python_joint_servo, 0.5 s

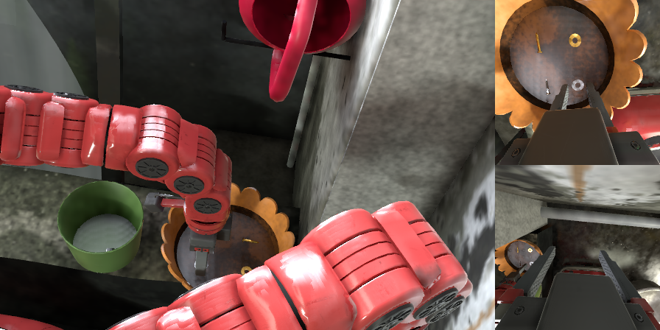R joints -3 23 -17 7 -11 -33 35, 621 109 540, 0 0 -100, 0 -100 0, 80. L joints -2 0 22 20 45 -28 -4, 406 336 290, -1 -1 -100, 3 -100 0, 32. Torso joints 384. Camera 455 -161 1271, 0 58 -81, 99 12 9
right.servo_j([-0.060, 0.408, -0.305, 0.119, -0.200, -0.584, 0.605])
right.gripper.move(0.080)
left.servo_j([-0.032, 0.002, 0.391, 0.346, 0.793, -0.484, -0.065])
left.gripper.move(0.032)
torso.move(0.384)

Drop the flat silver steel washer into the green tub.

right.servo_j([-0.062, 0.409, -0.304, 0.118, -0.198, -0.584, 0.605])
left.servo_j([-0.046, 0.001, 0.385, 0.340, 0.778, -0.475, -0.065])
